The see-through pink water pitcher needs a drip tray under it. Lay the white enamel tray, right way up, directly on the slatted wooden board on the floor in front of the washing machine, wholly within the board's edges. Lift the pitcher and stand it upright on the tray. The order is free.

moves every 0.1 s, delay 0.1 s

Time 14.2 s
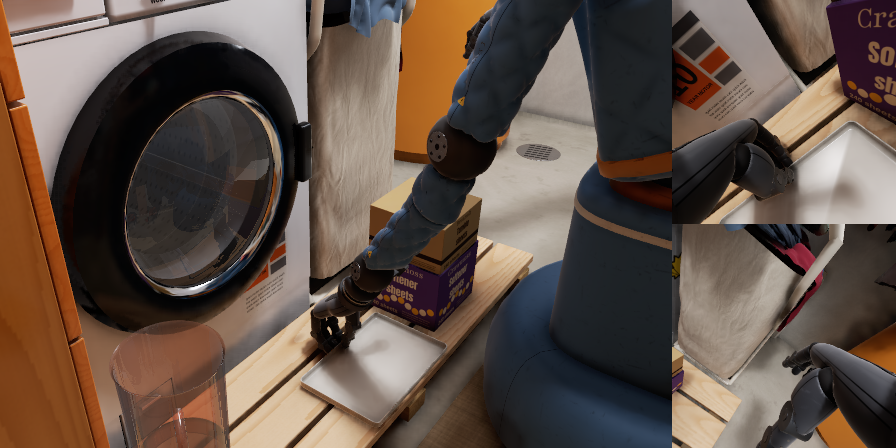C530 R585594597500600500419500559096t517487622i529606623m506607625r482607621e675523613 L503703490512599493578486440000t518458621i524443624m506443624r487443622e542585453

L503498501e495496511
L503498500e497498506
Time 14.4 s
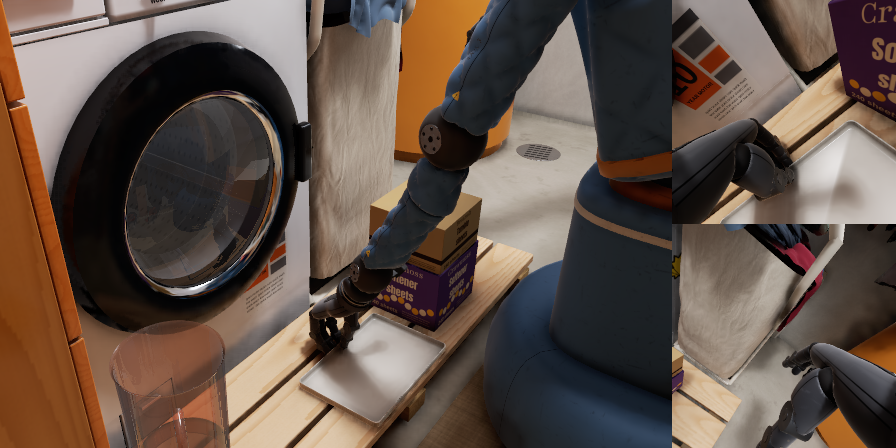C530 R585594597500600500419500559096t517487622i529606623m506607625r482607621e675523613 L503704490512599493578486439000t518458622i524444624m506443624r487444622e540584456

L501497499e501501498
Le501501497
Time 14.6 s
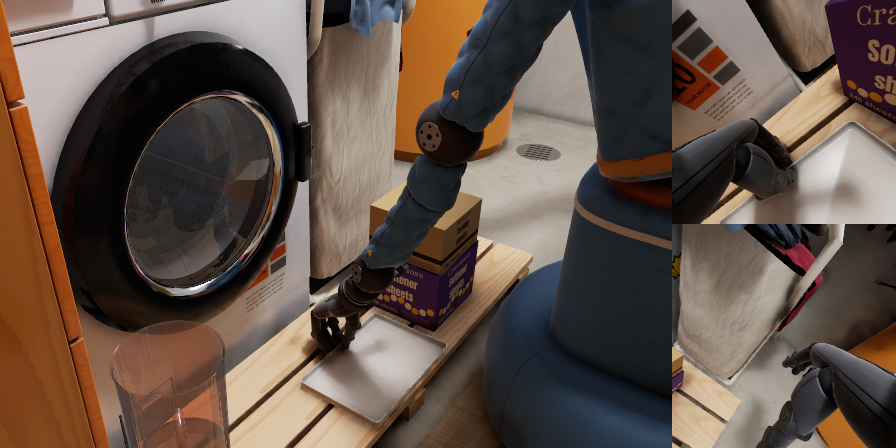C530 R585594597500600500419500559096t517487622i529606623m506607625r482607621e675523613 L503704491512599493578486439000t518458622i524444624m506443624r487444622e539583458

hold
hold
